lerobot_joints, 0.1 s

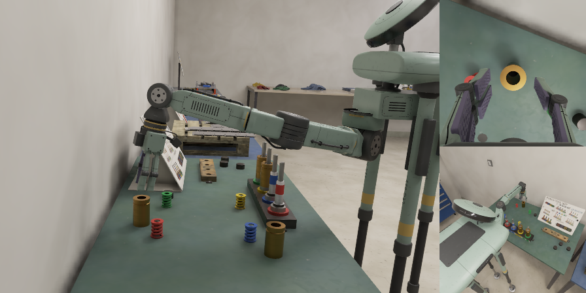R joints -39 100 83 49 -87 -92 -30, 921 180 128, 19 7 -98, 34 -94 0, 63. Torso joints 606. Base. Camera 806 1280 485, -9 -97 -22, -100 8 5
{"j1.pos": -39.2, "j2.pos": 100.3, "j3.pos": 83.2, "j4.pos": 49.4, "j5.pos": -87.4, "j6.pos": -91.6, "j7.pos": -30.5, "grip.pos": 53, "t1.pos": 605.9, "forward.pos": 0.0, "left.pos": 0.0, "turn_left.pos": 0.0}

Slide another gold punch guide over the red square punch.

{"j1.pos": -39.8, "j2.pos": 97.9, "j3.pos": 83.6, "j4.pos": 51.0, "j5.pos": -85.9, "j6.pos": -89.9, "j7.pos": -31.4, "grip.pos": 53, "t1.pos": 605.8, "forward.pos": 0.0, "left.pos": 0.0, "turn_left.pos": 0.0}
